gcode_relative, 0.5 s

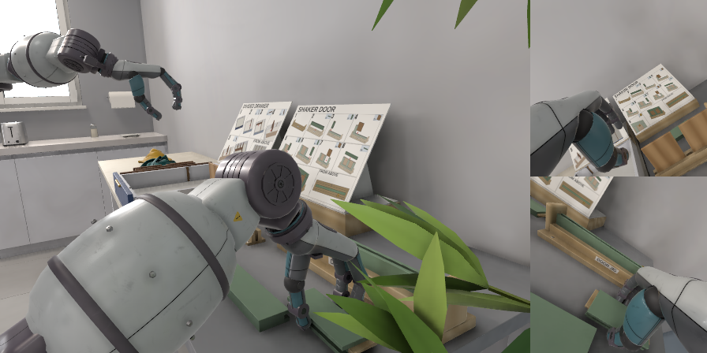R 646 -333 23, 0 0 -100, 100 0 0, 50, tips 21 22 153, 30 92 155, 6 93 154. L 575 298 335, 43 1 -90, -91 0 -43, 40, tips 21 -28 153, 30 -88 155, 6 -88 154. Base. Camera 347 -731 342, 45 87 -21, 88 -47 -4

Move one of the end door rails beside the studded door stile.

T1 G91 G1 X0.0 Y0.0 Z0.0 A0.0 B0.0 C0.0 S51.2
T1 M100 (thumb) 1.0 -15.5 2.1
T1 M100 (index) 0.2 10.7 1.5
T1 M100 (middle) 0.0 6.8 1.1
